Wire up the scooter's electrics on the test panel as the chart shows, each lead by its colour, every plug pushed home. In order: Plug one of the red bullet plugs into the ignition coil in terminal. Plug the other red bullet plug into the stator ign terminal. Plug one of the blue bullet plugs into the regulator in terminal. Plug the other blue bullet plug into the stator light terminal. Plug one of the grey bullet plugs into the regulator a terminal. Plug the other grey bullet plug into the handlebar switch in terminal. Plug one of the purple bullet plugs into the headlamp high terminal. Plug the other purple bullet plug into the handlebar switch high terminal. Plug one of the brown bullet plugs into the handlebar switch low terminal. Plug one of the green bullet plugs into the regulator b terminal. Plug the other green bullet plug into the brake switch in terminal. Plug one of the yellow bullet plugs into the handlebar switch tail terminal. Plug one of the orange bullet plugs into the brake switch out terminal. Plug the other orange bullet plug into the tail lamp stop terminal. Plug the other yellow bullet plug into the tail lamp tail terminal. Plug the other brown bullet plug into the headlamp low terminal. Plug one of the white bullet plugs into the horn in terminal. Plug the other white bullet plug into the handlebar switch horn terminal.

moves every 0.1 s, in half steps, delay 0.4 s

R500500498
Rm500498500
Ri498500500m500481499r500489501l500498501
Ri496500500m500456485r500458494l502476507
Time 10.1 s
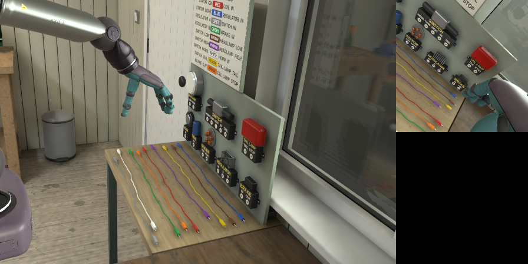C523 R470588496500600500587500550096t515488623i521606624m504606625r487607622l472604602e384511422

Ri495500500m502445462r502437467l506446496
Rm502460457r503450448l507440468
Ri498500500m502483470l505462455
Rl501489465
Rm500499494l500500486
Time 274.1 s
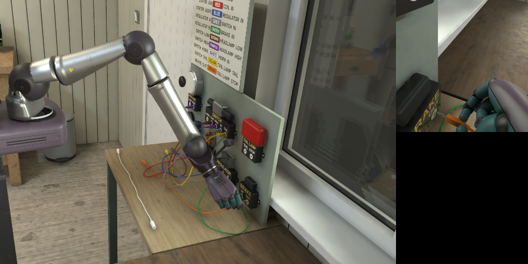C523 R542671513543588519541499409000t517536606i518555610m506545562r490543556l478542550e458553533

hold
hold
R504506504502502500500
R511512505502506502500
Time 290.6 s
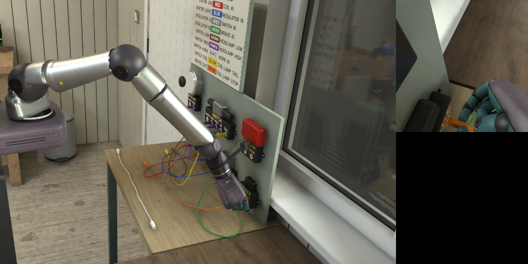C523 R548671515534582546537534413000t514536608i518555610m507545563r490543556l478542551e455559506

R494500497t501505497i501495497
Rt500499500i500501500
Rt500497500i500503500
R494498499t500495500i499505500
R490492497t501492500i499509499m500499505r500498503l501499504
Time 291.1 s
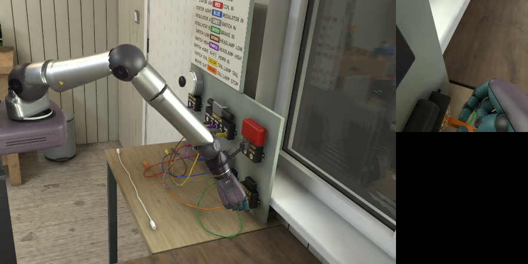C523 R548671515534582547537534414000t514536608i518555610m507545563r490543556l478542551e455559506

R485484496t502495499m500498507r500499503l500499503
R477472490t503498499m500498507r500498506l501498506e488466503
R468462487500498498500t502501499i500501499m500500506
R460450486494492497500m500500504l500500503
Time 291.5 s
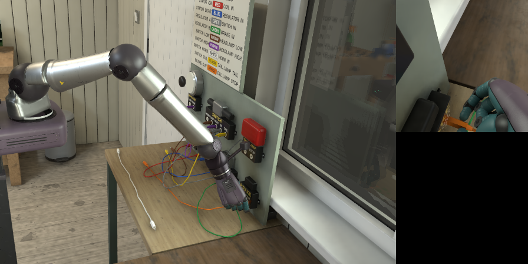C523 R547671515534582547537534414005t514532607i518559610m507545563r490543556l478542551e455559506

R458440486487484495500i500499499m500500503r500500502l500500502
R457434491481476492500r500500502
R459436494479470490500r500500502
R462450502481472492500r500500502l501500501e484436580
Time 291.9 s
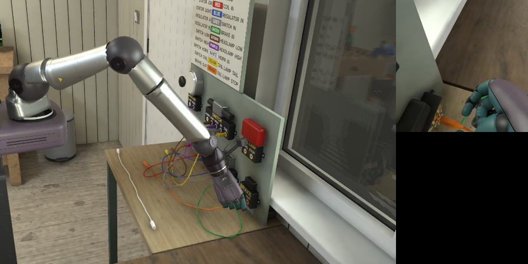C523 R544667513534582547537534414010t517529606i517565608m507543572r490541562l479539557e453554506

R463468508483476496500e486456560
R465480512487482495500e483470510
R467484512489484495500e474480461
R465482514487482493500
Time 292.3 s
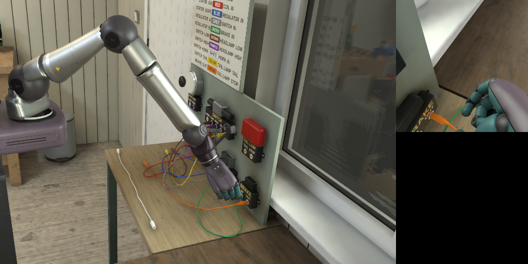C523 R537657511532585542550523417010t517529606i518565608m507543574r490541564l478539559e449541511

R458482519485478492500
R462482520485478492500
R473486515
hold
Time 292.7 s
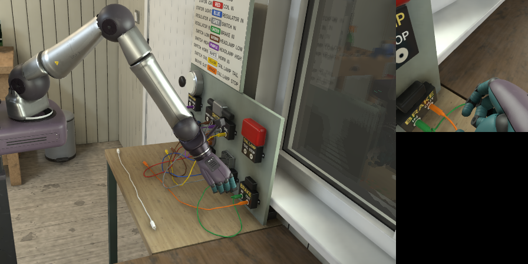C523 R532653513530587539559515421009t517529606i518565608m507543574r490541565l479539559e446535516

hold
hold
hold
R479498512500490500500
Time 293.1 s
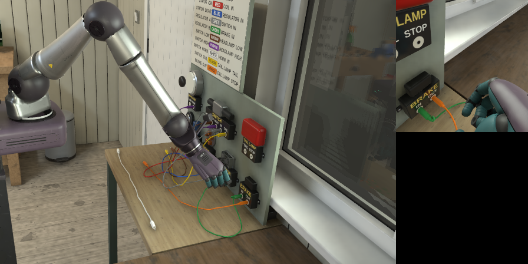C523 R526651515529589536568507427009t517529606i518565608m507543574r490541565l479539559e440533505

R461498526500482498500
R436496545500470496500
R420494559500462496500
R409492572500456496500
R404494581500452496500
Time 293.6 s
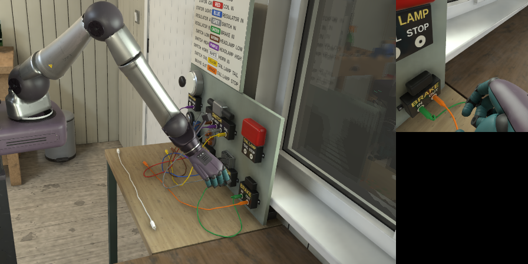C523 R526651516529589536569507428009t517529606i518565608m507543574r490541565l479539559e440533504

R402494585499450494500
R403496587499450494500e466516441
R405496591499450494500e473518451
R407498592500450496500e482520460
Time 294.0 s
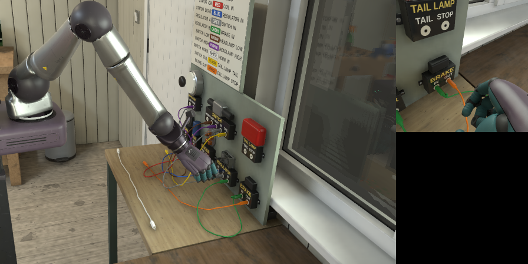C523 R514651524523589540582505442009t517529606i518565608m507543574r490541565l479539559e434532494

R409500594500448496500e489520469
R409500594500448496500
R407502594500450496500
R409506594499450494500
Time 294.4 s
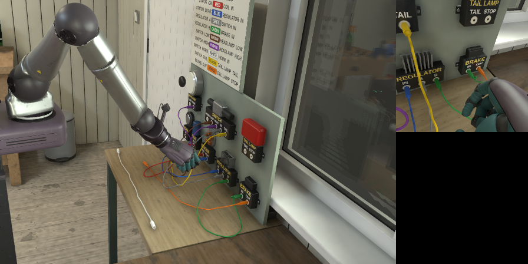C523 R498650539513589544594502467009t517529606i518565608m507543574r490541565l479539559e428534485

R416518595499450494500
R426536596500450496500
R438556595500450496500
R449574590500450496500
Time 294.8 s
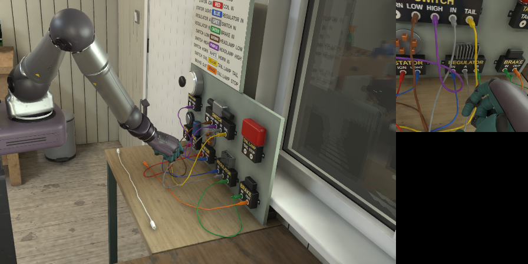C523 R482650554502589546600500496009t517529606i518565608m507543574r490541565l479539559e427537482

R458584581500452496500
R467586572500456496500
R474576557500470498500
R478562543
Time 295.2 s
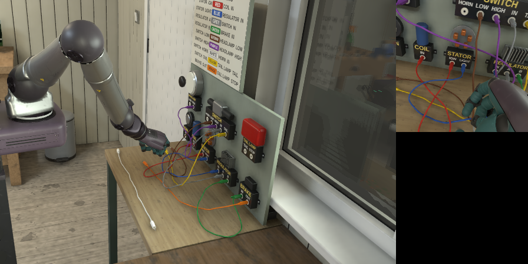C523 R469655570492589544597497524009t517529606i518565608m507543574r490541565l479539559e434544483

R486540524
R491520511
Re502514498
hold
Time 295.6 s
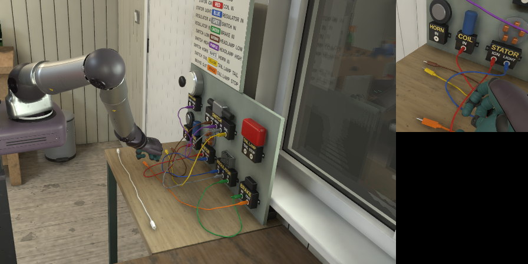C523 R463669582483590541588495548009t517529606i518565608m507543574r490541565l479539559e446560486

hold
hold
hold
R499504514
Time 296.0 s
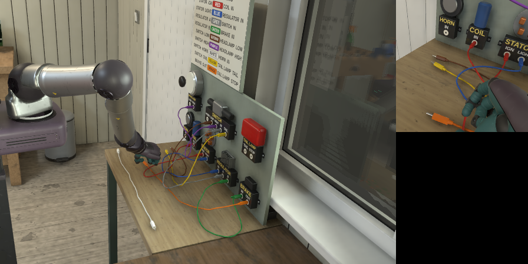C523 R461674585482590541586495550009t517529606i518565608m507543574r490541565l479539559e449566488

R499510528500498498500
R500520540500496498500
R498528540
R499532532
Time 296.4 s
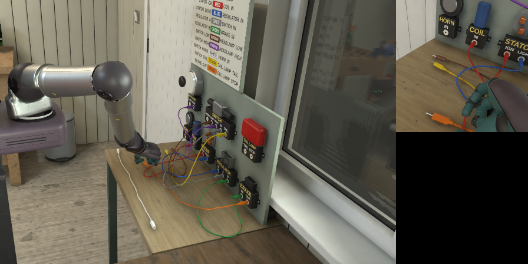C523 R461674585482590541587495550009t517529606i518565608m507543574r490541565l479539559e449567488

R498532522
R497530512
R498524504
R498518502
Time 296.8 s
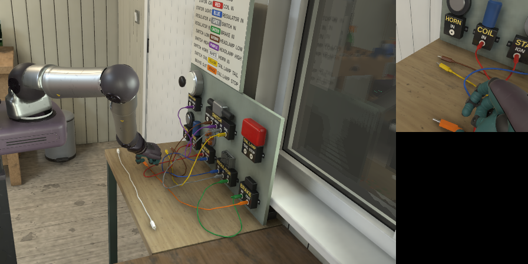C523 R461679592482590540586494551009t517529606i518565608m507543574r490541565l479539559e454571494

R500510500
R498506500
hold
hold
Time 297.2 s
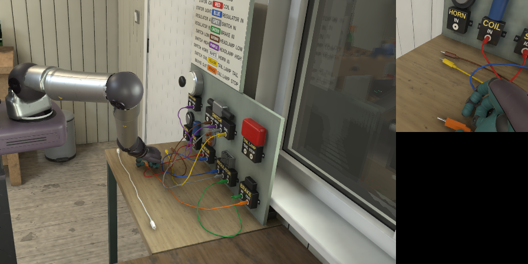C523 R461683593482590540586494551009t517529606i518565608m507543574r490541565l479539559e455576496

Rt500504500i501495500
hold
Ri501495500
Rt500502500i500495500
Ri500495500
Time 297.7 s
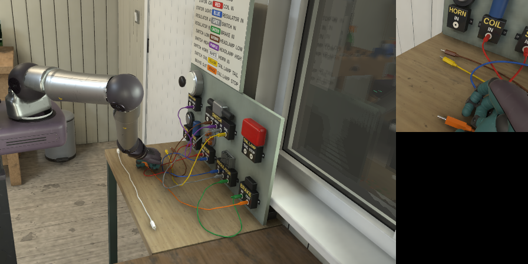C523 R461684593482590540586494551009t518530606i518565608m507543574r490541566l479539559e455577496

Rt499498501i500495500
Rt499500500i500499499
Rt500503499i501496498m500500498r500500499l500500499
R498496498t500504499m500500497r500500497l500500497
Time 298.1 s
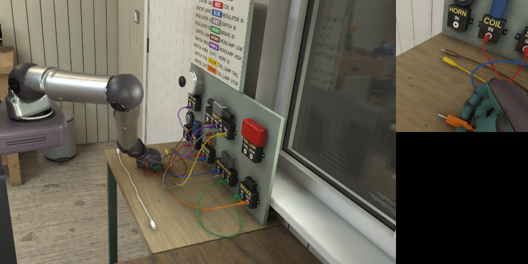C523 R461684593482590540586494551002t518533606i519558608m507543574r490541566l479539559e455577496

R498488500t500504499m500500497
R498478500m500500497r500500497
R498470500m500500497r500500497l501501498
R496464498t500503499m500500497l501501498
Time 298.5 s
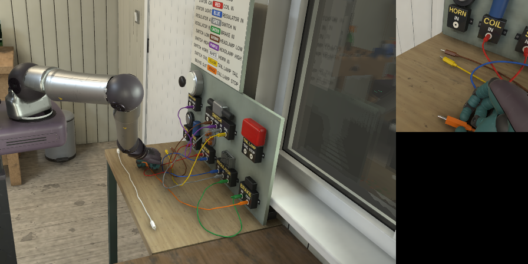C523 R461684594482590540586494551001t518534606i519556608m507543573r490541565l479539559e455577496

R492458497i500497499m500501498r500501498l500501498
R490462497
R492474497
hold
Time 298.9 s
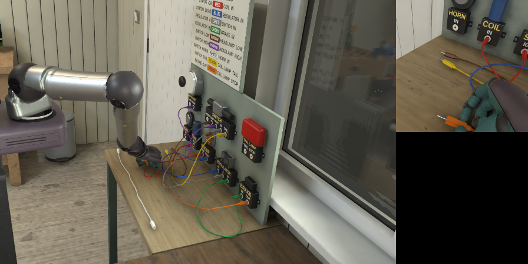C523 R461681593482590540586494551000t518534606i519555608m507543569r490541561l479540556e455574496

hold
hold
R488486479500506500500t501504498i501496498m500500501r500500501l501500501
R475472454500516502500t501505497i501495497m500500499r500500499l500500499
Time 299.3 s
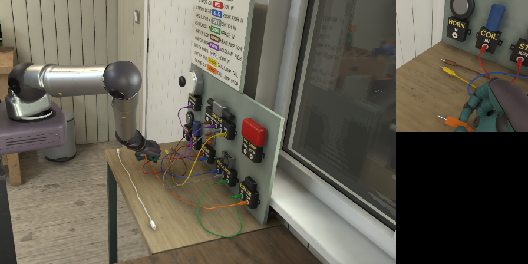C523 R460675593482590540586494551000t517534607i519555608m507544567r490542560l478541554e454568496

R467456421500526502500m500500497r500501498l500501498
R469450399500534502500t500506498i501494497
R483452381500538502500m500500497r500501498l500501498e414452407
R496456372500540502500t500507497i501493496m500501498r500501498e397454400
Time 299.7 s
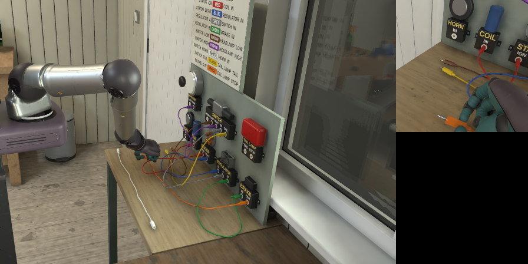C523 R459674592482590540586494550000t518534606i519555608m507544567r490541560l479541555e453567496

R514462366500542502500t500508496e390454407
R524466365500542502500t501509496i502491495
R532470366500542502500t501510495i502490494
R534472366500542502500t500506497i501493496l500500499
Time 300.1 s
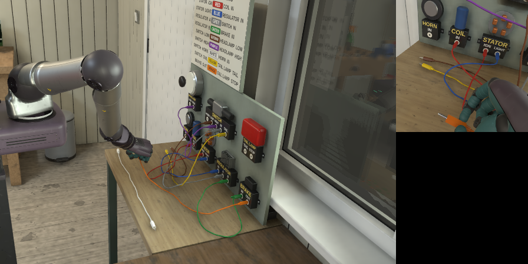C523 R456667575489590543594495533000t518535607i519555608m507544564r490543557l478542552e444559484

R536472365500542502500t500505498i501494497
R534472366500542502500
R536472365500542500500i501494496
R536472367500542500500
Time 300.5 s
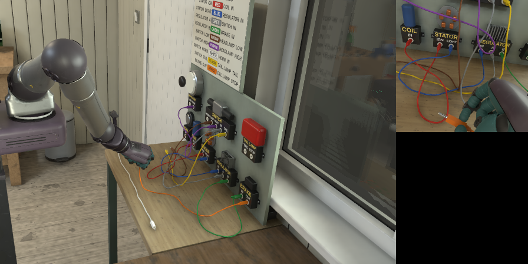C523 R461661553499589545600496509000t518535606i519555609m507545563r490543556l478542551e426552469

R536472367500544502500e423464494
R536470367500544502500e436464503
R540468369500544502500e451462511
R547466374500542502500e474458523
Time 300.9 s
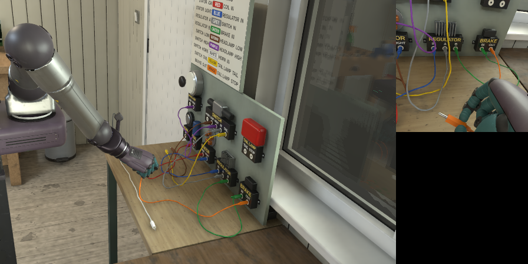C523 R467656531509589544599497485000t518535607i519555609m507545563r490543556l478542551e409544464

R567460388500542502500e508452539
R585456409500542502500e543444560
R605450445500542502500
R616446480498542500500t500507496i502493495
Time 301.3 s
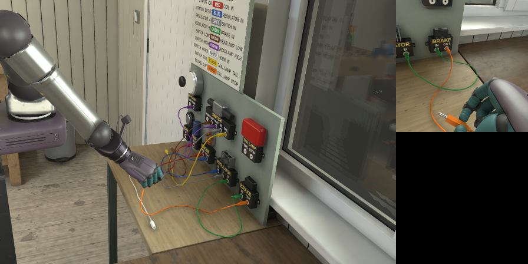C523 R474652508519589541592498461000t518535607i519555609m507545563r490543556l478542551e397538463

R621446517498542500500t500508496i502491495
R619448542498542500500t500509495i502490493
R615450556498540502500t501510495i502489493e607456672
R611452561498540502500t501511494e593468677
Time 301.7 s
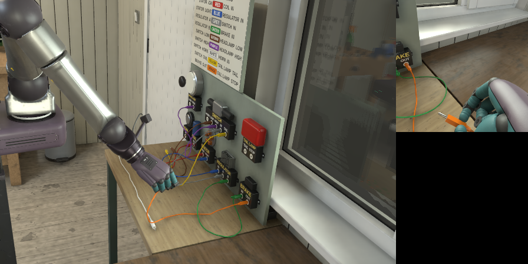C523 R491644494528589536578500438000t518535607i519555609m507545563r490543556l478542551e406527476

R607454561498538500500
R603458561500538500500e564502632
R599470558500536500500e555520587
R590492553500532502500t501509495
